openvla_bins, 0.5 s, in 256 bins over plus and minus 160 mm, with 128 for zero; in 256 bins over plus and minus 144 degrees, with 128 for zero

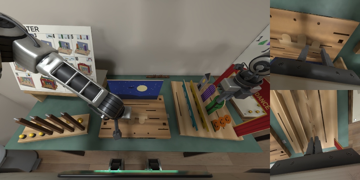R 403 48 467, 0 62 79, 100 7 -5, 3. L -67 128 492, 3 39 92, -99 -8 6, 42. Base. Head 0 52. Camera 532, 0 -61 -79

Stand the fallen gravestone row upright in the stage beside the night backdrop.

128 128 128 128 128 128 0 128 133 136 128 128 128 96 128 128 128 128 128
